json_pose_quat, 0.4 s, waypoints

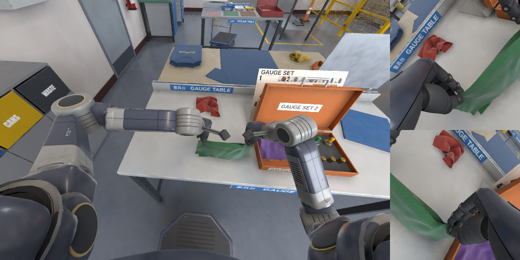R 442 -191 121, -4 -1 -100, 98 21 -4, 0, tips 14 38 125, 19 53 126, 4 52 126, -12 47 122, -27 49 109. L 442 -3 120, -4 0 -100, -95 31 3, 0, tips 15 -39 125, 22 -51 126, 4 -48 125, -12 -47 122, -28 -49 109. Base. Head 5 52. Camera 108 6 607, 61 5 -79, 9 -100 0
{"right": {"position": [0.442, -0.191, 0.121], "rotation": [0.013, -0.630, -0.776, 0.014], "gripper": 0.000, "thumb": [0.014, 0.038, 0.125], "index": [0.019, 0.053, 0.126], "middle": [0.004, 0.052, 0.126], "ring": [-0.012, 0.047, 0.122], "little": [-0.027, 0.049, 0.109]}, "left": {"position": [0.442, -0.003, 0.120], "rotation": [0.015, 0.587, -0.809, -0.010], "gripper": 0.000, "thumb": [0.015, -0.039, 0.125], "index": [0.022, -0.051, 0.126], "middle": [0.004, -0.048, 0.125], "ring": [-0.012, -0.047, 0.122], "little": [-0.028, -0.049, 0.109]}, "base": [0.000, 0.000, 0.000], "head": [0.088, 0.908]}

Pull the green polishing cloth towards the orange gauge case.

{"right": {"position": [0.518, -0.192, 0.048], "rotation": [0.095, -0.624, -0.771, 0.082], "thumb": [0.019, 0.068, 0.111], "index": [0.019, 0.037, 0.119], "middle": [0.005, 0.043, 0.121], "little": [-0.027, 0.050, 0.109]}, "left": {"position": [0.517, -0.003, 0.049], "rotation": [0.101, 0.581, -0.804, -0.073], "thumb": [0.019, -0.070, 0.110], "index": [0.020, -0.034, 0.118], "middle": [0.005, -0.042, 0.122], "ring": [-0.012, -0.048, 0.122]}}
